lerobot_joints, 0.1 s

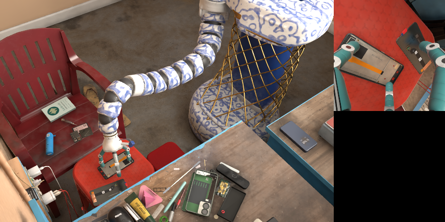R joints -43 26 21 9 33 -35 3, 916 143 502, 14 41 -90, 97 15 22, 121, tips 0 -69 147, 59 34 147, -60 34 147. Torso joints 35. Camera 1216 909 1836, -38 -52 -77, -82 58 2
{"j1.pos": -42.6, "j2.pos": 26.2, "j3.pos": 20.8, "j4.pos": 9.2, "j5.pos": 32.7, "j6.pos": -35.0, "j7.pos": 3.5, "grip.pos": 85, "thumb_x.pos": 0.0, "thumb_y.pos": -69.0, "thumb_z.pos": 146.5, "index_x.pos": 59.4, "index_y.pos": 34.2, "index_z.pos": 146.9, "middle_x.pos": -59.5, "middle_y.pos": 34.2, "middle_z.pos": 146.9, "t1.pos": 35.4}

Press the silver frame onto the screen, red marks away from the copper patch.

{"j1.pos": -42.5, "j2.pos": 26.0, "j3.pos": 20.7, "j4.pos": 9.1, "j5.pos": 33.1, "j6.pos": -34.7, "j7.pos": 3.3, "grip.pos": 85, "thumb_x.pos": 0.0, "thumb_y.pos": -69.1, "thumb_z.pos": 146.5, "index_x.pos": 59.4, "index_y.pos": 34.7, "index_z.pos": 147.0, "middle_x.pos": -59.5, "middle_y.pos": 34.6, "middle_z.pos": 147.0, "t1.pos": 35.4}
